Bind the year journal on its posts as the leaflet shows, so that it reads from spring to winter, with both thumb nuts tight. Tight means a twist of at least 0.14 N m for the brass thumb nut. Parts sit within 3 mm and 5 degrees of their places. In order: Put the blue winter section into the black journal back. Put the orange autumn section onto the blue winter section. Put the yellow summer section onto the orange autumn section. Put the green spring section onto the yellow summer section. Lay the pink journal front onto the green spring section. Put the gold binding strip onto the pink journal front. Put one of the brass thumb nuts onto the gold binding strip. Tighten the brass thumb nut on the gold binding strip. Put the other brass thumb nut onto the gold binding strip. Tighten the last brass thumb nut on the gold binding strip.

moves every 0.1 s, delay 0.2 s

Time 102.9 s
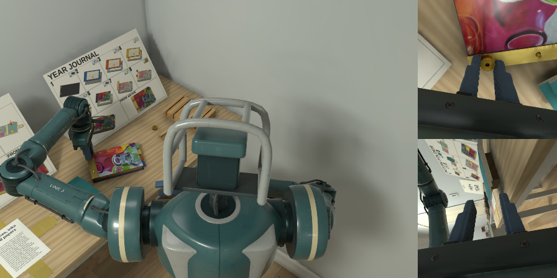C543 R459752463402518497518598509033e588758461 L399759506500600500470500405020e378704434

L500501500500558500500e500500500
L500501500500557500500
L500501500500557500500
L500501500500550500511
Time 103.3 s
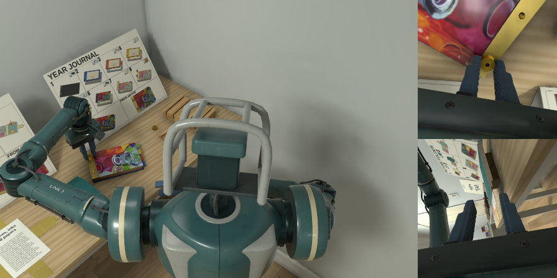C543 R459752463402518497518598509033e588758461 L399759506500600500414500449020e378704434

L500501499500512500500e500499500
L500500500500470500500
L500498500500448500500
L500499500500444500500
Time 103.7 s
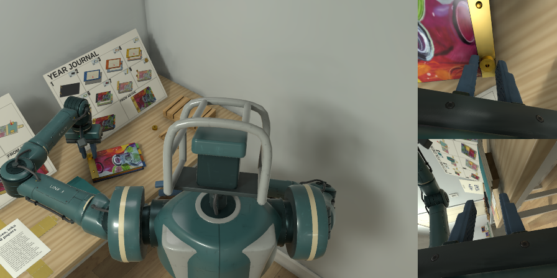C543 R459752463402518497518598509033e588758461 L399759506500600500401500487031e377705434

L500500500500445500500e500497499
L500500500500444500500
L500499501500444500500
L500500500500443500500
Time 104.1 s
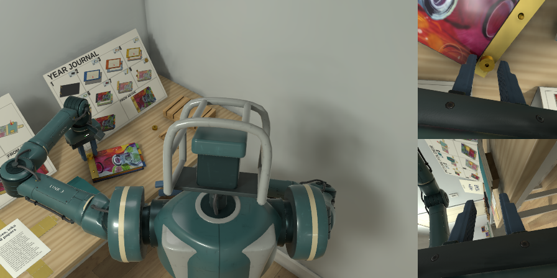C543 R459752463402518497518598509033e588758461 L399759506500600500440500420031e377704434

L500500500500444500500
L500500500500445500500e500497499
L500500500500444500500
L500500500500443500500
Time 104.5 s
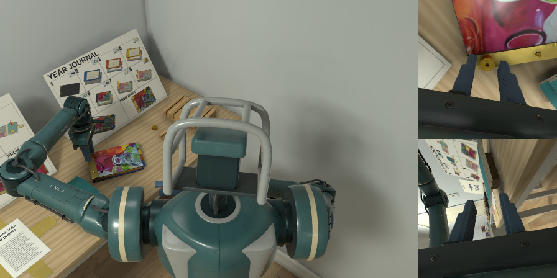C543 R459752463402518497518598509033e588758461 L399759506500600500517500402031e378704434

L500500500500444500500
L500500500501445500500
L500500500501444500500e500498500
L500500500500444500500
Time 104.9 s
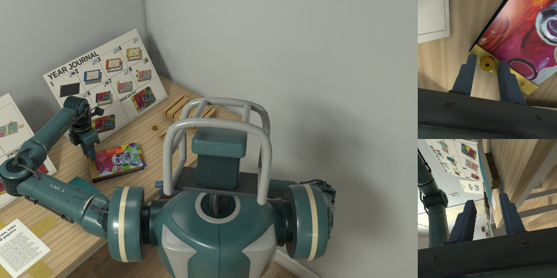C543 R459752463402518497518598509033e588758461 L399759506500600500584500445031e377704434

L500500501500443500500
L500501500500444500500
L500500500500445500500e500497499
L500499500500447500500
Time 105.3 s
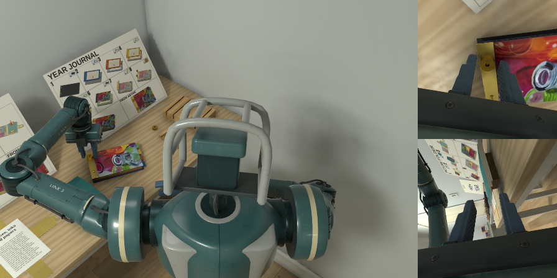C543 R459752463402518497518598509033e588758461 L399759506500600500594500533031e377704434

L500499500500458500500
L500501500500472500500
L500501500500480500500
L500500500500482500500
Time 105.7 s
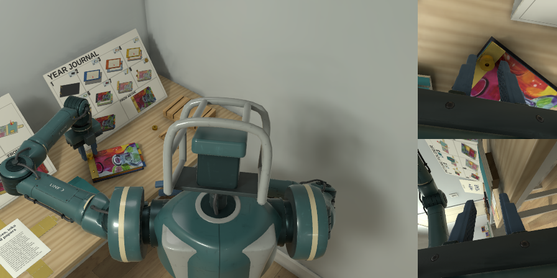C543 R459752463402518497518598509033e588758461 L399759506500600500562500579031e378703434

L500500500500482500500
L500500500500482500500
L500500500500482500500
L500500500500482500500
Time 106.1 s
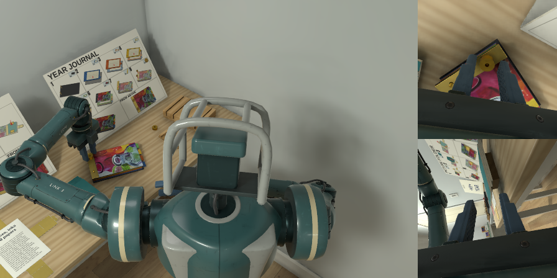C543 R459752463402518497518598509033e588758461 L399759506499600500535500594031e378703434

L500500500500481499500
L500500500500481499500
L500500500500482500500e501496501
L500500500500480500500
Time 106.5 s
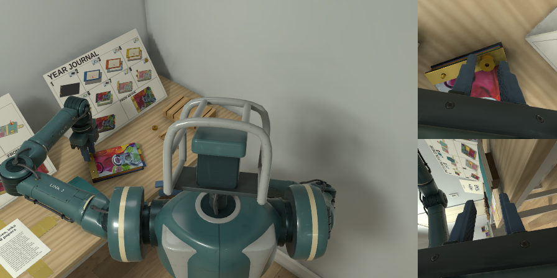C543 R459752463402518497518598509033e588758461 L399759506500600500512500599031e377703434

L500499500500467500500
L500500499500453500500
L500500500500445500500
L500500500500448500500
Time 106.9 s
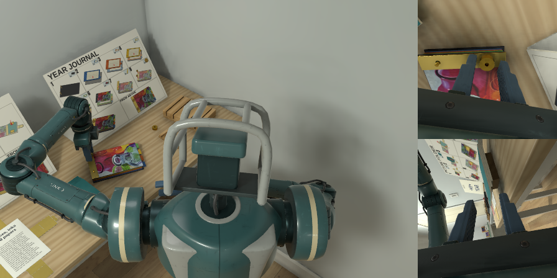C543 R459752463402518497518598509033e588758461 L399759506500600500463500593031e378702434

L500500500500466500500
hold
hold
L499500500500500500469
